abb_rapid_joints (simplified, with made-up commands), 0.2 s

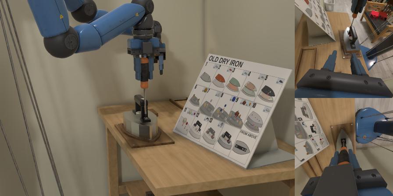R joints -29 12 99 0 -112 114, 446 -15 1015, 0 -1 -100, -100 -7 0, 30. L joints 19 34 46 43 -108 59, 542 223 990, -20 -76 -62, -97 26 0, 44. Torso joints 841. Base. Camera 72 -1555 1296, 23 95 -22, 97 -25 -3
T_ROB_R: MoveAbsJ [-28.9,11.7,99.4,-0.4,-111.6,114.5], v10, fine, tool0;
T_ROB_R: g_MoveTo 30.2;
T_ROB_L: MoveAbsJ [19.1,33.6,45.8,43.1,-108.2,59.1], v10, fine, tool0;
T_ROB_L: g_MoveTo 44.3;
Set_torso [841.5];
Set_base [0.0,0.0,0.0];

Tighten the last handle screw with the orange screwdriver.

T_ROB_R: MoveAbsJ [-28.5,11.9,97.9,0.3,-110.8,141.6], v30, fine, tool0;
T_ROB_R: g_MoveTo 0.7;
T_ROB_L: MoveAbsJ [19.1,34.0,45.0,43.0,-108.0,58.9], v20, fine, tool0;
Set_base [-0.1,0.0,0.0];
